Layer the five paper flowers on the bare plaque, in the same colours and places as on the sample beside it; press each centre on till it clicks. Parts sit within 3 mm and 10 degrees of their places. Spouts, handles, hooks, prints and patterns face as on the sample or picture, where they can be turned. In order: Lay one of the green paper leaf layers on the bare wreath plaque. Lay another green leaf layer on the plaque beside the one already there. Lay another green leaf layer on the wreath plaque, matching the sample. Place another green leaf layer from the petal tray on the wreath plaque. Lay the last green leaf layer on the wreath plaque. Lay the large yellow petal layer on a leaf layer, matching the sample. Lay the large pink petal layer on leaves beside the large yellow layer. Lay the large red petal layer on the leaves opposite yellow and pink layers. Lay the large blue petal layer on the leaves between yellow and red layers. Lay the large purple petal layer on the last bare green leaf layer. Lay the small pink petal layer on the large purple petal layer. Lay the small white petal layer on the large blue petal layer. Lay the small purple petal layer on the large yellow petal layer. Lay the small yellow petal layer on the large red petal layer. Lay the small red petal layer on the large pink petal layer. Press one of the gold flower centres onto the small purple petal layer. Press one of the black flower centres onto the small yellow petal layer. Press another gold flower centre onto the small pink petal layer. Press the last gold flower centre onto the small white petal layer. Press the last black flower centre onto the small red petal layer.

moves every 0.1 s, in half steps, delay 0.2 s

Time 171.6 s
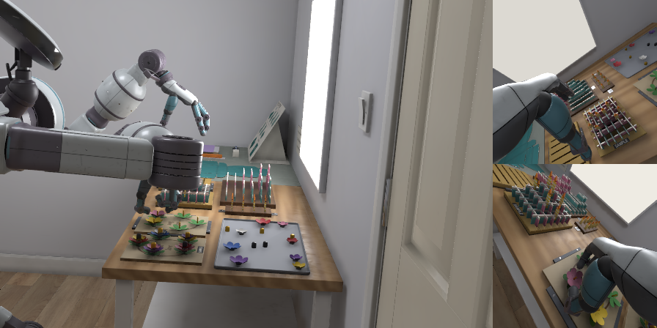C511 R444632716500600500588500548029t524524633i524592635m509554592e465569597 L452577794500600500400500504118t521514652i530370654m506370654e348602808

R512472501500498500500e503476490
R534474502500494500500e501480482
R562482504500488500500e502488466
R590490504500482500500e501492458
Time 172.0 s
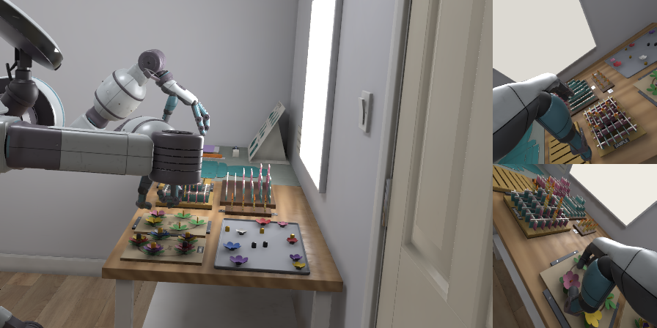C511 R445627716500600500587500549028t524524633i524592635m508554592e465566596 L452577794500600500400500504118t521514652i530370654m506370654e348602808

R604496504502478502500e501498452
R614498505502478500500e501500454
R614500505502478500500e500504464
R616500505502476500500e499504476
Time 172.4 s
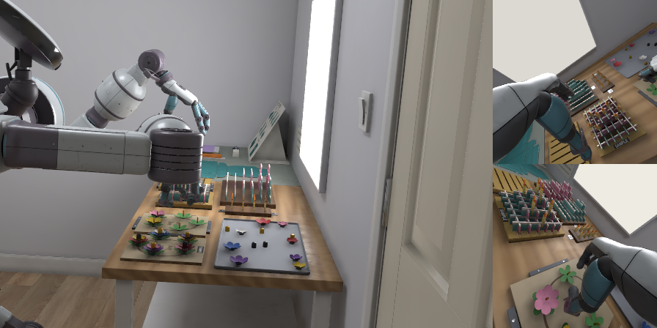C511 R463626717500600500581501559028t524524633i524592635m508554592e465564589 L452577794500600501400500504118t521514652i530370654m506370654e348602808

R616500505502476500500e499506484
R616500505502476500500e498506492
R614500505502478498500e500508502
R614502507502478498500e500512508
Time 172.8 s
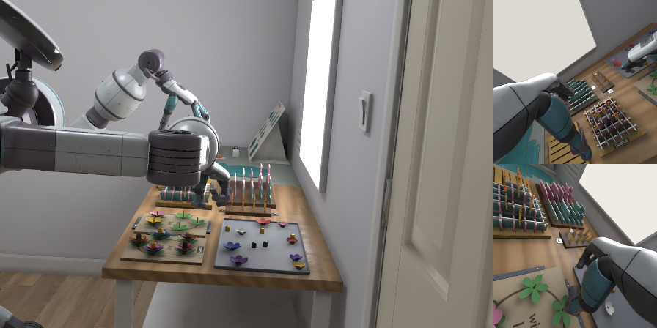C511 R486625718499600499570501572028t524524633i524592635m508554592e465564584 L452577794500600501400500504118t521514652i530370654m506370654e348603808

R616502507502478498500e501516520
R610502507502478500500e500518528
R596506504502480500500e500522532
R574512505502486498500e498522528
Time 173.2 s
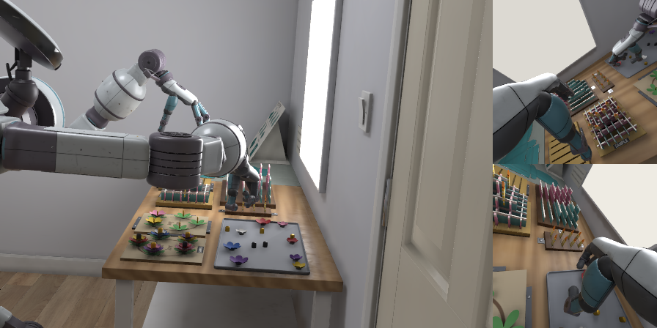C511 R510625719500600499558501582029t524524633i524592635m508554592e465566586 L452577794500600501400500504118t521514652i530370654m506370654e348602808

R550518503502490498500e499520522
R528522502
R512520501500498498500
R504514500
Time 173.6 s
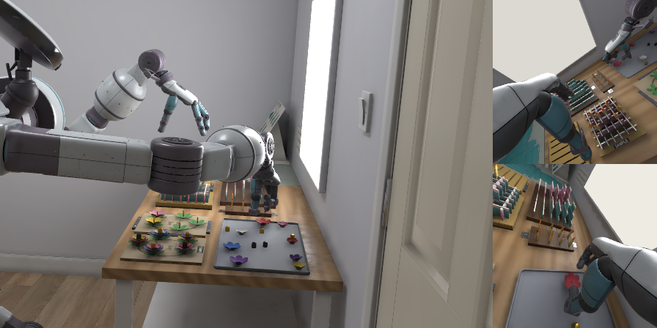C511 R523628720499600500549500587029t524524633i524592635m508554592e465570592 L452577794500600501400500504118t521514652i530370654m506370654e348602808

R500508500
R500504500
hold
hold
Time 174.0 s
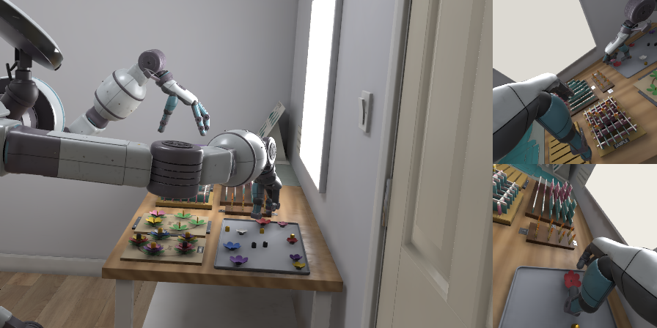C511 R524631720500600500549500587029t524524633i524592635m508554592e465572593 L452577794500600501400500504118t521514652i530370654m506370654e348602808

hold
R500504498
R502510498
R502518498
R500520500
R500518500
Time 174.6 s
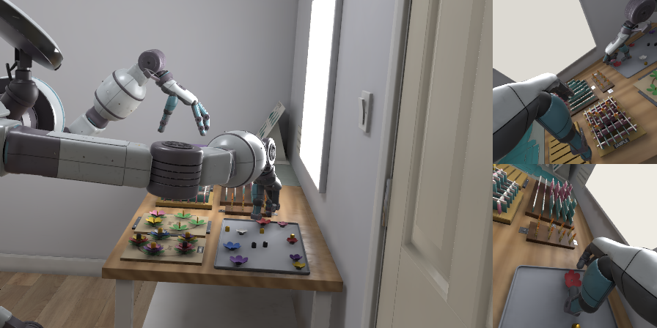C511 R524632720500600500549500587029t524524633i524592635m508554592e465573593 L452577794500600500400500504118t521514652i530370654m506370654e348603808

R500512500
R500506500
hold
hold
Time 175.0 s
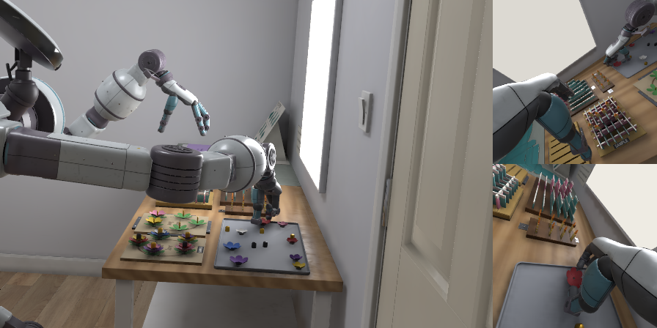C511 R524635719500600500549500587029t524524633i524592635m508554592e465575593 L452577794500600500400500504118t521514652i530370654m506370654e348603808

Rt500502501i500498500
Rt500505500i501495500
Ri501495500
Rt500505500i501495500
Ri500496500
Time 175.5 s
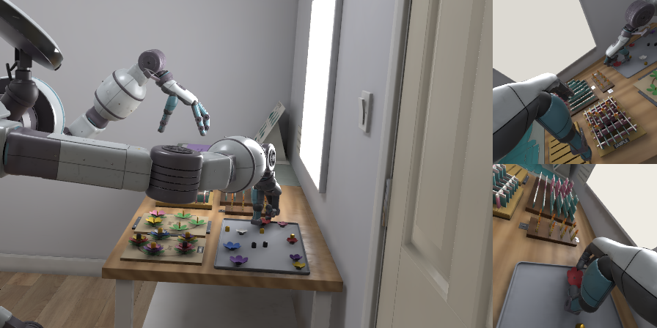C511 R524635719500600500549500587024t524527633i525589635m508554592e465575593 L452577794500600500400500504118t521514652i530370654m506370654e348603808

Rt500499500i500499500
Rt500500499i500498499m501500498
Rt500502499i500497499m501500496
R500498500
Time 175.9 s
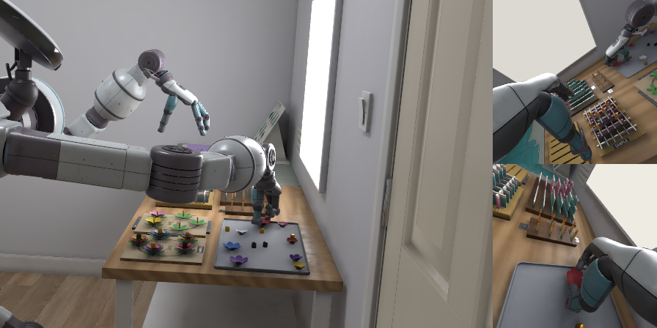C511 R524635720500600500549500587021t524528634i525586636m508554592e465575593 L452577794500600500400500504118t521514652i530370654m506370654e348603808

R500484500m500500496
R498468500
R492452498500502500500m500500498e502468492
R482448495500506500500t500502500i500497500e503462486
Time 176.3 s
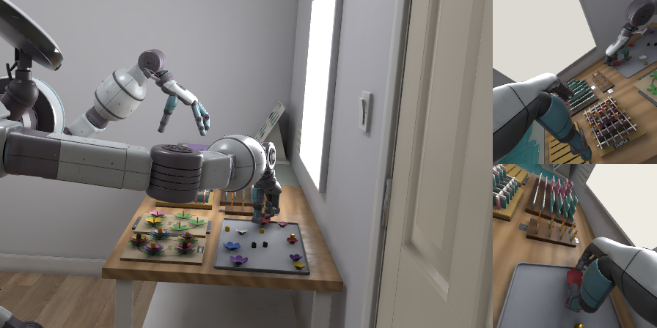C511 R524634720500600500549500587019t524529633i525585635m509554587e465574593 L453577794500600500400500504118t521514652i530370654m506370654e348603808

R461456488500514500500m500500499e504460472
R435474482500520502500e502468460
R415488477500526502500e499472448
R405496474500530500500e499476454
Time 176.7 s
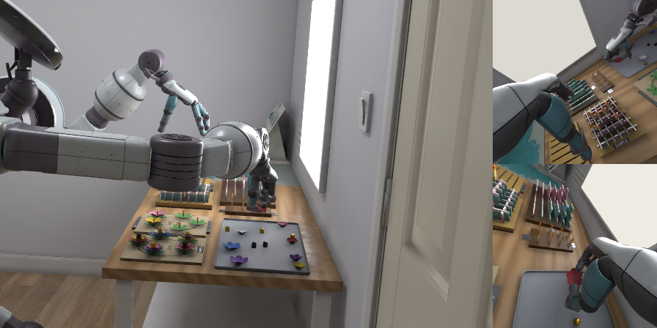C511 R519625718500600500555500584019t524530634i525584636m509554586e465568590 L452577794500600500400500504118t521514652i530370654m506370654e348602808

R402500472500532500500e498480462
R399502474498530502500e498486472
R401500474498530502500e497488480
R403500474498530502500e499490490
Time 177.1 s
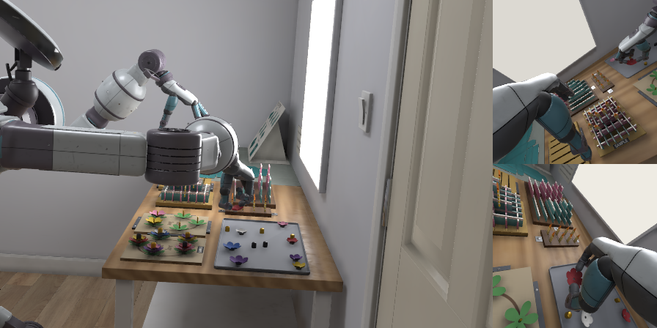C511 R500624713501600501571499571019t524530634i525584636m509554586e465563580 L452577794500600500400500504118t521514652i530370654m506370654e348603808

R413504475498528502500e500492496
R425508479498524502500e502498504
R447510487498518502500e502500508
R466510492498510502500
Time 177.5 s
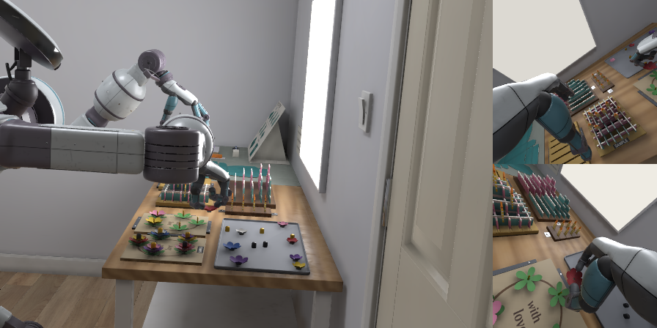C511 R481624708500600501583499555019t524530634i525584636m509554586e465561576 L452577794500600500400500504118t521514652i530370654m506370654e348603808

R484512495498504502500
R494512498498502500500
hold
hold
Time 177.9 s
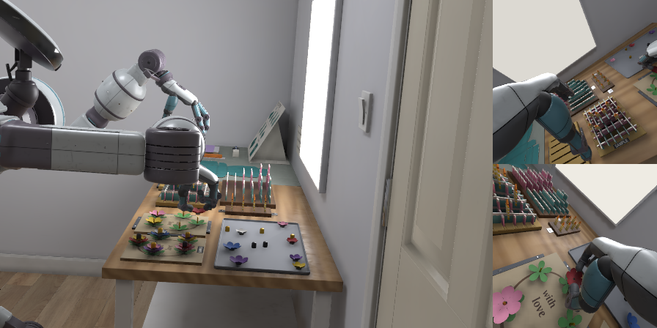C511 R475626706500600501587500549019t524530634i525584636m509554586e465562577 L452577794500600500400500504118t521514652i530370654m506370654e348603808

R500500500
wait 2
R500502500
R500504502500502500500
R502504502
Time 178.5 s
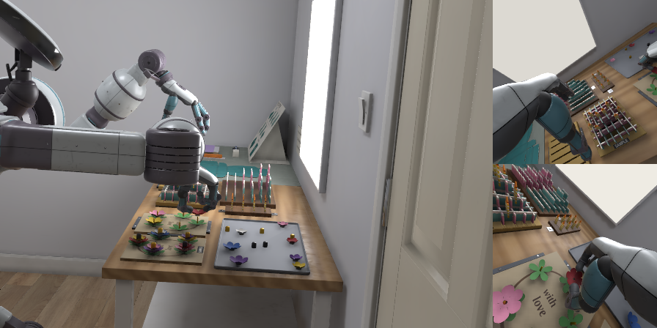C511 R475626706500600500587500549019t524530634i525584636m509554586e465562578 L452577794500600501400500504118t521514652i530370654m506370654e348603808

R500506502
R500508500
R500510500
R500510500
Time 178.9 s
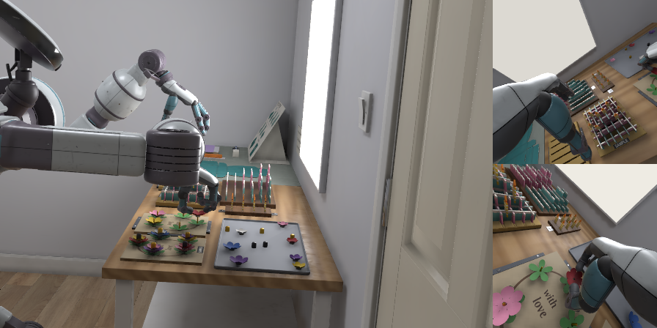C511 R475628706500600500588500548019t524530634i525584636m509554586e465563578 L452577794500600500400500504118t521514652i530370654m506370654e348603808

R500510500
R500510500
R500512500
R500512500
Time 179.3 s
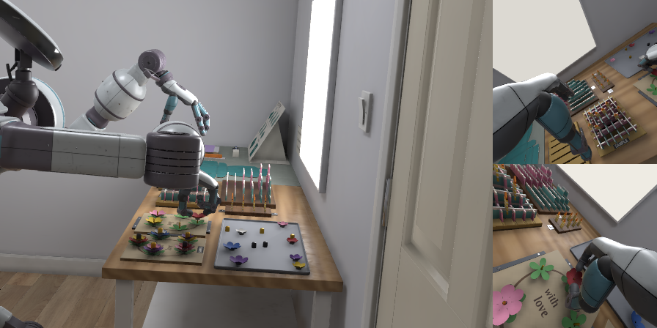C511 R475629706500600500588500548019t524530634i525584636m509554586e465564578 L452577794500600500400500504118t521514652i530370654m506370654e348603808

R500512500
R500508500
hold
hold
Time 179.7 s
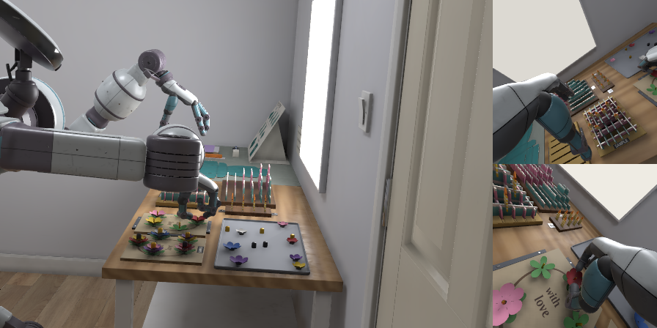C511 R475632706500600500588500548019t524530634i525584636m509554586e465566578 L452577794500600500400500504118t521514652i530370654m506370654e348603808

Rt500501499i501498499
Rt500501500i500499500
Rt500499500i500501500
hold
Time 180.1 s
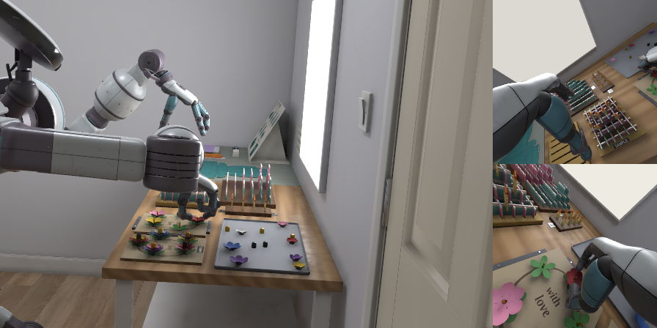C511 R475632706500600500588500548019t524530634i525584636m509554586e465566578 L452577794500600500400500504118t521514652i530370654m506370654e348603808

Rt500498500i500502500
Rt500497500i499504500m500500502
Rt500494500i499506499m500500504
Rt500496500i499505499m500500505
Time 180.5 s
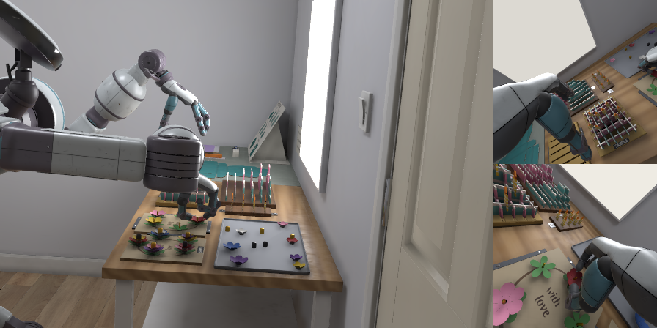C511 R475632706500600500588500548021t524528634i525586636m509554586e465566578 L452577794500600500400500504118t521514652i530370654m506370654e348603808

Rm500500505
hold
R500498500
R500492500
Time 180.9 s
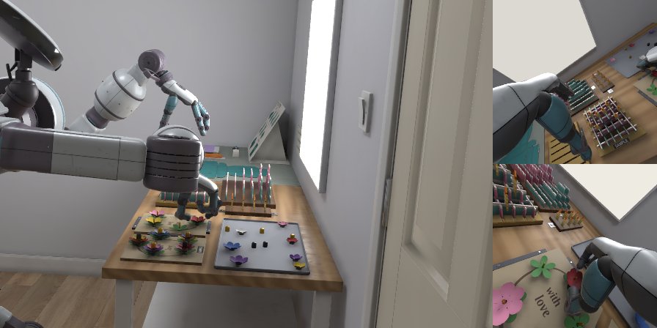C511 R475632706500600500588500548028t524524634i524592635m509554592e465566578 L452577794500600500400500504118t521514652i530370654m506370654e348603808

R500482498e500482498
R504474492500502500500
R509470483
R521478457500506502500
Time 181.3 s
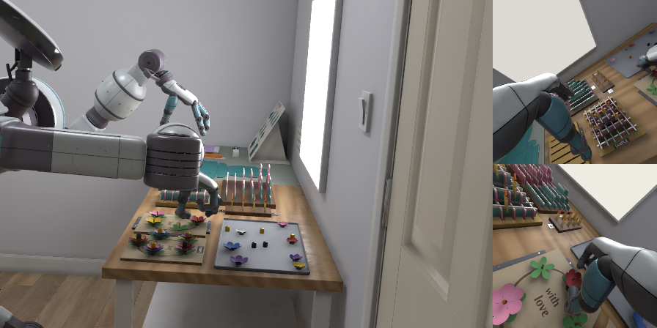C511 R475630706500600500588500548028t524524634i524592635m509554592e465565578 L453577794500600500400500504118t521514652i530370654m506370654e348603808

R534486432500508500500e490490433
R546494411500510500500e485492415
R550498401500512500500e482494409
R550500397500514502500e478498406
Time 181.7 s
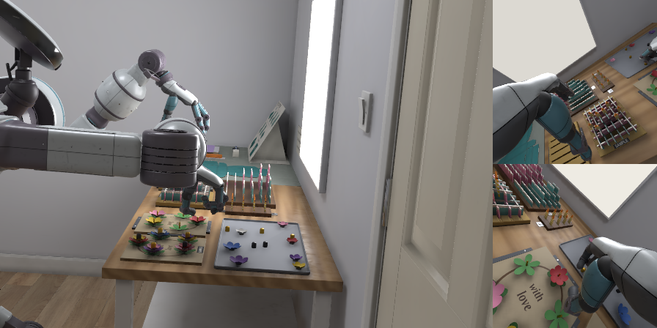C511 R480626696500600500590500544028t524524634i524592635m509554592e464562570 L453577794500600500400500504118t521514652i530370654m506370654e348603808

R550500399500512500500e474498408
R552498399500512500500e471496414
R550502399498512500500e469498416
R546504409498512500500e470500428
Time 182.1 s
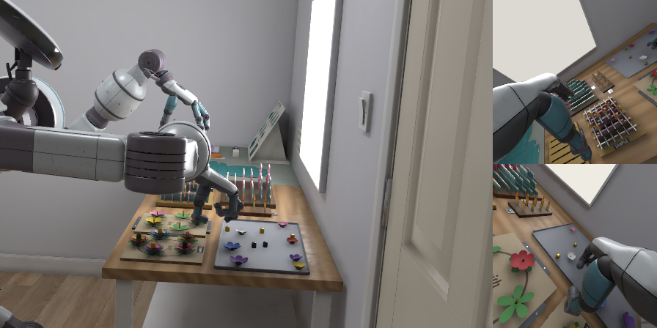C511 R490626676500600501593500537028t524524634i524592635m509554592e460561552 L453577794500600500400500504118t521514652i530370654m506370654e348603808

R539510422498510500500e474504440
R527516446e482508463
R518520467500504500500e488510473
R509518485
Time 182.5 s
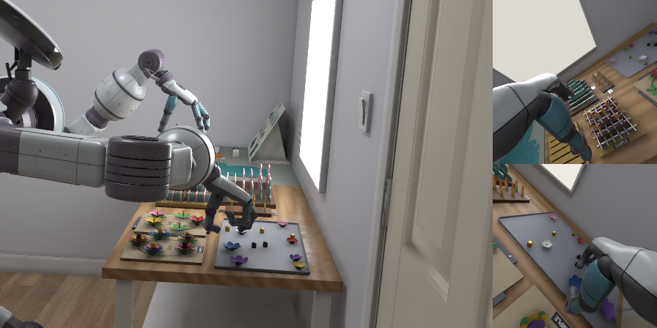C511 R499627658500600500596500529028t524524634i524592635m509554592e454561537 L452577794500600500400500504118t521514652i530370654m506370654e348602808

R504518492
R500512498
hold
R500502502
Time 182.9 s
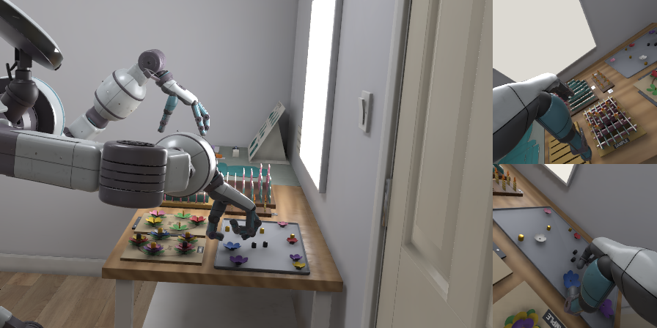C511 R500630655500600500596500528028t524524634i524592635m509554592e452563533 L452577794500600500400500504118t521514652i530370654m506370654e348603808

hold
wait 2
R500504500
R500508500
R500516500
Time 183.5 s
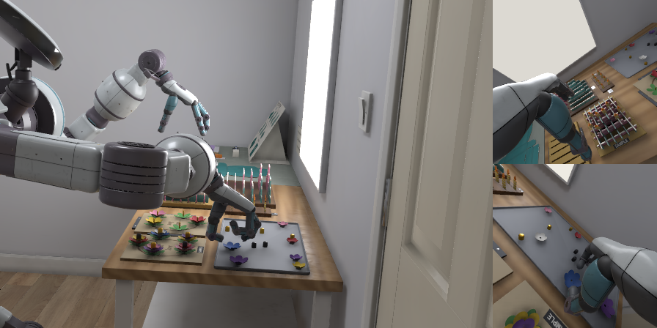C511 R500631655500600500596500528028t524524634i524592635m509554592e452564534 L452577794500600500400500504118t521514652i530370654m506370654e348602808

R500518500
R500516500
R500510500
hold
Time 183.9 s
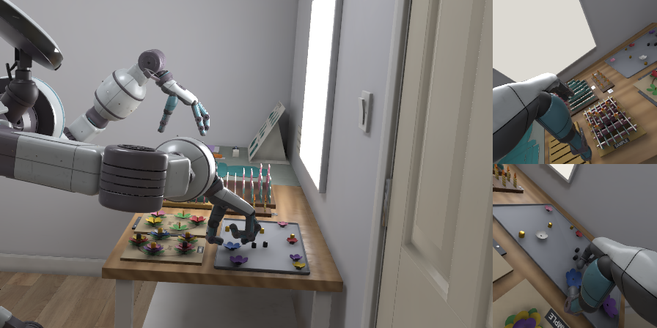C511 R500634655500600500596500528028t524524634i524592635m509554592e452566534 L452577794500600500400500504118t521514652i530370654m506370654e348602808

hold
hold
Rt500503500i501496500
Rt500505500i501495500
Ri501495500
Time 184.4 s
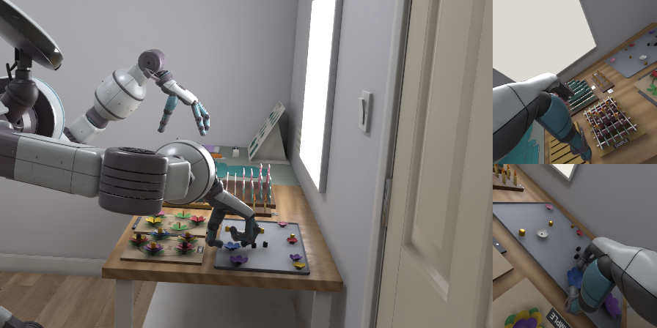C511 R500635655500600500596500528028t524524634i524592635m509554592e452567534 L452577794500600500400500504118t521514652i530370654m506370654e348602808

Rt500504499i500495500
Rt500503499
Rt500498500i500499500
Rt500499500i500499499m500500498
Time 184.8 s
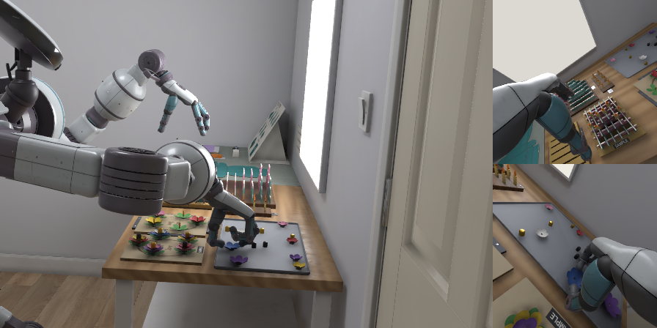C511 R500635655500600500596500528021t524528634i525586635m509554592e452567534 L452577794500600500400500504118t521514652i530370654m506370654e348602808

Rm500500497
Rt500502499i500498499m500500496
Ri500498500m500500496
R500492500t500502500m500500497
